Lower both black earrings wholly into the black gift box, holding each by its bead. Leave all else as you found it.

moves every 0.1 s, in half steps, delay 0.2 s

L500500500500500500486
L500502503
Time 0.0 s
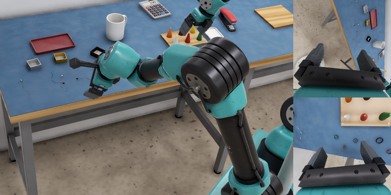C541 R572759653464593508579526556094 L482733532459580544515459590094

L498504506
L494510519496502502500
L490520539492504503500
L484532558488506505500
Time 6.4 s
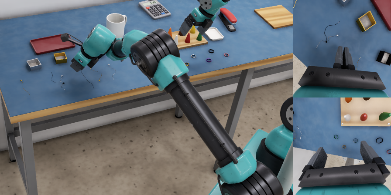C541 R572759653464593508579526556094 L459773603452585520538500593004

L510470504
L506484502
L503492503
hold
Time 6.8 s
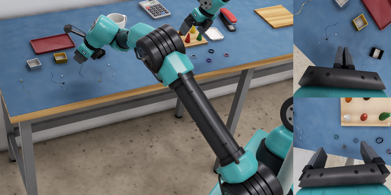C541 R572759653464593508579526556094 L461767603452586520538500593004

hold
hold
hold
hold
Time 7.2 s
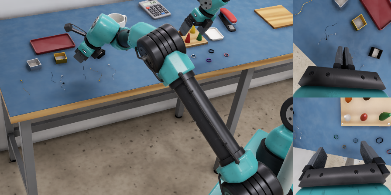C541 R572759653464593508579526556094 L462766604452586520538500593004

hold
hold
hold
hold
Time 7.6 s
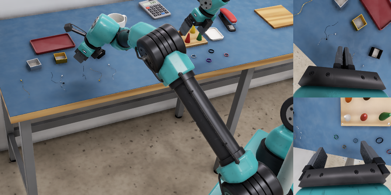C541 R572759653464593508579526556094 L462766604452586520538500593004

hold
hold
hold
hold
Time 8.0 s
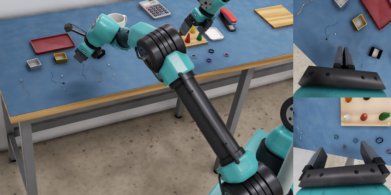C541 R572759653464593508579526556094 L462766604452586520538500593004

hold
hold
hold
L500496500
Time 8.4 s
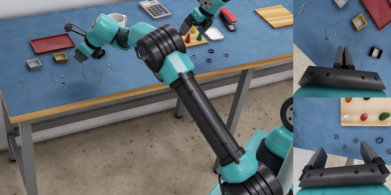C541 R572759653464593508579526556094 L462766604452586520538500593004

L500492500
L500490500
L500486500
L500482500
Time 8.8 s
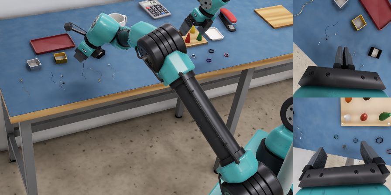C541 R572759653464593508579526556094 L462765604452586520538500593004

L502476504
L504474511500502500500
L509472524500506503500
L512474537500508503500
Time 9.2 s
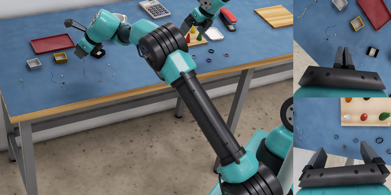C541 R572759653464593508579526556094 L462761604452586520538500593004

L519476554502512501500
L523480568502514501500
L528486583502516501500
L530492593500518503500
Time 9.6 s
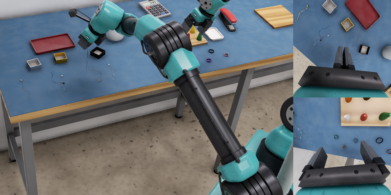C541 R572759653464593508579526556094 L466755616453585524546500589004

L530496590502518504500
L528498583503516503500
L523500568502512501500
L518502550502508501500
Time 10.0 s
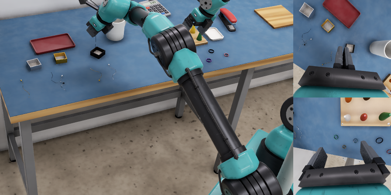C541 R572759653464593508579526556094 L472754633455584530556500583004

L511500530502506501500
L505500518
L501500508
hold
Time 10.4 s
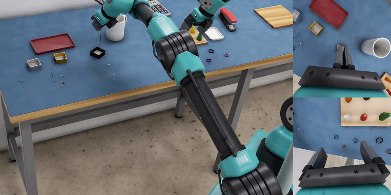C541 R572759653464593508579526556094 L475754643456583533560500580004

hold
hold
hold
hold
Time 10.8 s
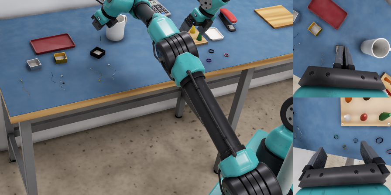C541 R572759653464593508579526556094 L475754643456583533560500580004

hold
hold
hold
hold
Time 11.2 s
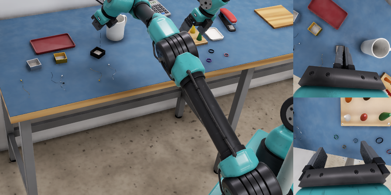C541 R572759653464593508579526556094 L475754643456583533560500580004

hold
hold
hold
hold
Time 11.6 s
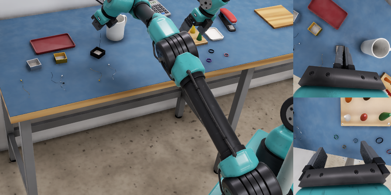C541 R572759653464593508579526556094 L475754643456583533560500580004

L499502502
L497506503
L496514502
L495522503
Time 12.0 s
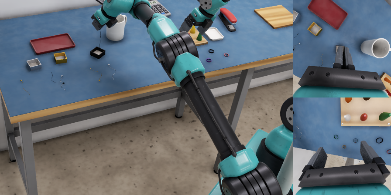C541 R572759653464593508579526556094 L475754643456583533560500580004

L496532505
L498538506
L499542502
L500550500
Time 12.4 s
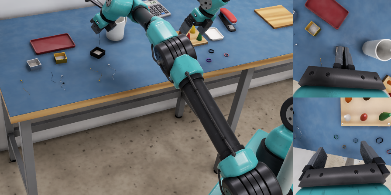C541 R572759653464593508579526556094 L474760644456583533560500580004

L503552500
L504550501
L503548500
L503548497
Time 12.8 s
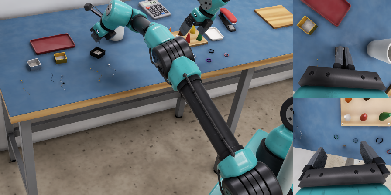C541 R572759653464593508579526556094 L474771644456583533560500580004

L503542497
L503536500
L502530501
L502522501
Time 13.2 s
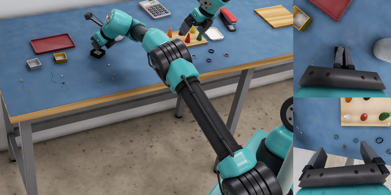C541 R572759653464593508579526556094 L475781644456583533560500580004

L501514498
L500506500500500500510
L500504500500500500507
hold
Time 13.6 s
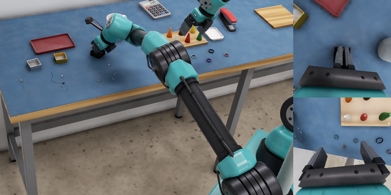C541 R572759653464593508579526556094 L475784644456583533560500580004

hold
hold
hold
hold
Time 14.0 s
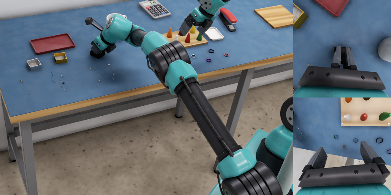C541 R572759653464593508579526556094 L475784644456583533560500580011

L500494500
L498488499
L495470493500498500500
L490458484500494500500
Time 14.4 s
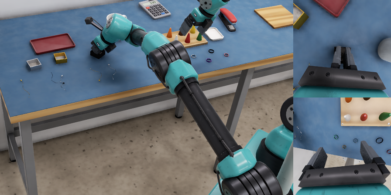C541 R572759653464593508579526556094 L475783644456583533560500580011

L479460460500488500500
L465476437500480500500
L452490421500474503500
L449498416500472503500
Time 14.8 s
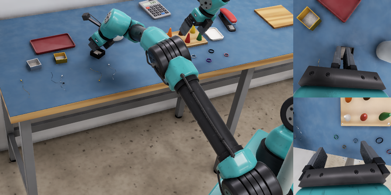C541 R572759653464593508579526556094 L470776635453583529553500585011

L449502410500472500500
L449502410500472500513
L447502409500470503500
L449504410500470503500
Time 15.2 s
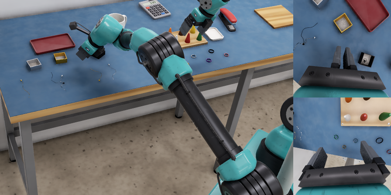C541 R572759653464593508579526556094 L459775616447582519534500594014

L450508411499470502500
L453514417499470502500
L465526437500474500500
L477534456502478501500
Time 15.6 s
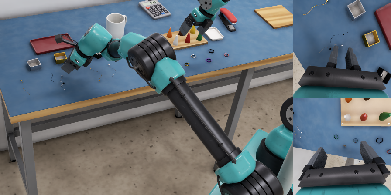C541 R572759653464593508579526556094 L449777599443581508514500599024

L489530477499484502500
L497516492
L500506500500498500500
hold
